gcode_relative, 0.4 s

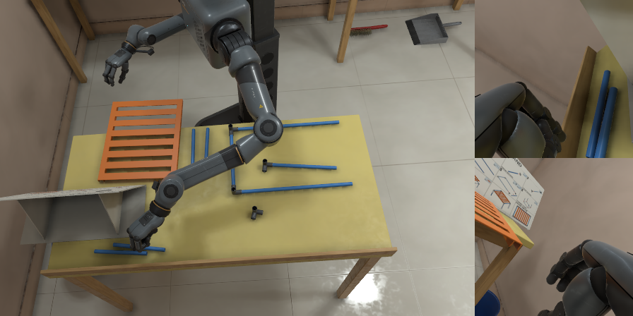R 465 -173 786, 52 26 -82, 74 36 58, 35, tips 16 21 123, 26 72 124, 6 72 124, -13 40 67. L 608 591 852, 31 35 -89, -91 -15 -38, 0, tips 24 -44 81, 24 -48 124, 6 -44 75, -13 -40 67. Base. Camera 453 1108 2051, -18 -47 -86, -89 46 -6

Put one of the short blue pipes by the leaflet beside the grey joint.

T1 G91 G1 X0.0 Y0.0 Z0.0 A0.0 B0.0 C0.0 S34.5
T2 G91 G1 X-29.9 Y15.7 Z3.7 A1.4 B6.7 C12.8 S0.0
